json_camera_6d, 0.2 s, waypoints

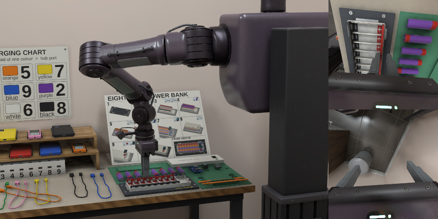R 503 24 2046, 1 98 18, -66 -13 74, 110. L -66 220 1740, 2 98 18, -26 -17 95, 14. Base. Camera 576, -1 -98 -18
{"right": {"position": [0.503, 0.024, 2.046], "rotation": [-0.753, 0.128, -0.646, -0.658, -0.131, 0.742], "gripper": 0.110}, "left": {"position": [-0.066, 0.220, 1.740], "rotation": [-0.966, 0.064, -0.251, -0.258, -0.170, 0.951], "gripper": 0.014}, "base": [0.000, 0.000, 0.000]}

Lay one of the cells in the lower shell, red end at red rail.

{"right": {"position": [0.503, 0.024, 2.046], "rotation": [-0.753, 0.128, -0.646, -0.658, -0.131, 0.742], "gripper": 0.110}, "left": {"position": [-0.100, 0.213, 1.758], "rotation": [-0.965, 0.062, -0.253, -0.260, -0.170, 0.951], "gripper": 0.054}, "base": [0.000, 0.000, 0.000]}
